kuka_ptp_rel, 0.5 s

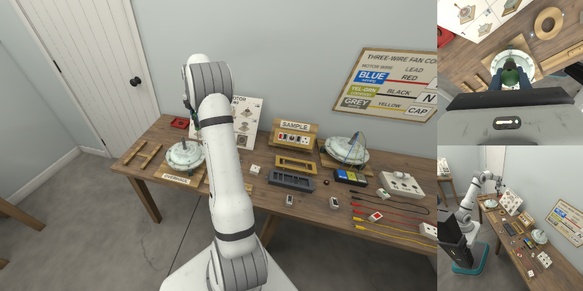R joints 20 35 76 0 68 58, 645 -215 225, 2 -1 -100, -98 -20 -1, 31. Torso joints 466. Base. Head -35 43. Camera -9 103 706, 60 -42 -68, -57 -82 0

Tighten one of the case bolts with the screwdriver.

PTP_REL {A1 0.02, A2 -0.21, A3 0.37, A4 -0.29, A5 0.10, A6 64.74}
GRIP(21.7)
